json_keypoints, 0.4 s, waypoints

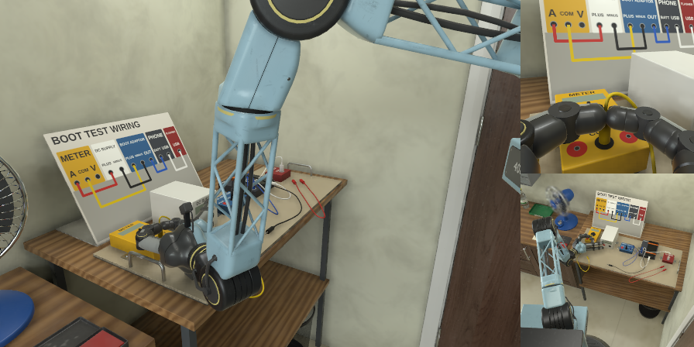R 860 -53 77, 82 -57 -1, -57 -82 -2, 0, tips 0 -13 158, 30 126 155, 0 8 160, -30 125 156. Base. Camera 449 605 452, 24 -92 -32, -97 -26 0
{"arm": {"points": [761.8, 16.0, 78.1, 865.8, -44.8, 77.4, 854.3, -61.1, 76.9], "thumb": [0.0, -12.7, 158.1], "index": [30.3, 125.8, 155.3], "middle": [0.0, 8.4, 160.2], "ring": [-30.3, 125.4, 156.4]}, "base": [0.0, 0.0, 0.000]}

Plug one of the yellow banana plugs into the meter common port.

{"arm": {"points": [761.0, 14.8, 68.3, 865.7, -44.6, 67.3, 854.3, -61.3, 66.9], "thumb": [0.0, -4.0, 153.0], "index": [30.3, 125.9, 155.2], "middle": [0.0, -5.5, 151.0], "ring": [-30.3, 127.2, 154.6]}, "base": [-0.4, 0.0, 0.000]}
